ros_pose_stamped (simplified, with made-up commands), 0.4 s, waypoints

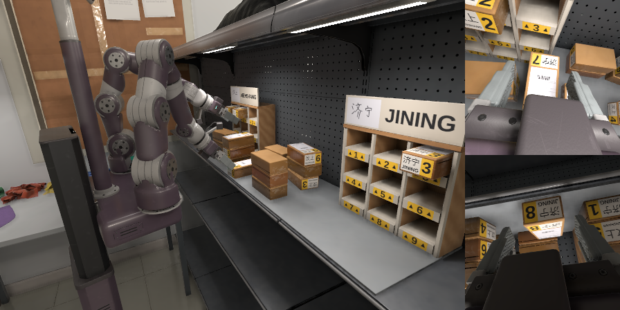R 384 -54 67, 65 -10 -76, 15 99 -1, 91. L 498 57 212, 79 -13 -60, -16 -99 -1, 79. Base. Camera -146 -903 423, 53 79 -31, 82 -57 -6
right_pose: {position: {x: 0.3844, y: -0.0537, z: 0.0674}, orientation: {x: 0.070, y: 0.934, z: -0.029, w: 0.349}}
right_gripper: {position: 0.0911}
left_pose: {position: {x: 0.4984, y: 0.0574, z: 0.2118}, orientation: {x: 0.890, y: -0.075, z: 0.448, w: 0.035}}
left_gripper: {position: 0.0790}
base: {forward: 0.0000, left: 0.0000, turn_left: 0.000}

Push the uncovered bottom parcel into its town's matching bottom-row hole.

right_pose: {position: {x: 0.4238, y: -0.0565, z: 0.0195}, orientation: {x: 0.067, y: 0.934, z: -0.026, w: 0.350}}
left_pose: {position: {x: 0.4989, y: 0.0571, z: 0.2121}, orientation: {x: 0.890, y: -0.075, z: 0.448, w: 0.035}}
base: {forward: 0.0001, left: 0.0001, turn_left: 0.000}
